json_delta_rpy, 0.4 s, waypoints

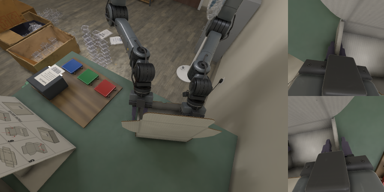R 543 -117 896, 55 1 -84, 2 -100 0, 36. L 550 110 864, 53 1 -85, 1 -100 0, 13. Base. Camera 770 -116 1457, -52 2 -85, -10 99 8

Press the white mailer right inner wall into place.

{"right": {"position": {"x": -4.5, "y": 3.7, "z": 18.3}, "rotation": {"roll": 0.0, "pitch": 0.2, "yaw": 0.0}, "grip": 0.47}, "left": {"position": {"x": -3.7, "y": 0.6, "z": -6.7}, "rotation": {"roll": 0.2, "pitch": -1.2, "yaw": -0.2}, "grip": 0.04}}
